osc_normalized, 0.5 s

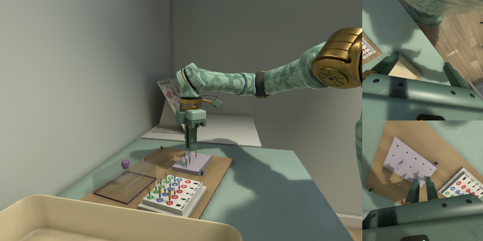R 321 -526 93, 0 1 -100, 0 100 1, 17. L 285 1 319, 0 0 -100, 0 100 0, 110. Base. Camera 611 65 335, -39 -89 -24, -92 40 0

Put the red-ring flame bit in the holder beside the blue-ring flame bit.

[-0.256, -0.284, -0.154, 0.000, 0.000, 0.000, 0.69, 0.000, 0.000, 0.000, 0.000, 0.000, 0.000, -1.00, 0.000, 0.000, 0.000]
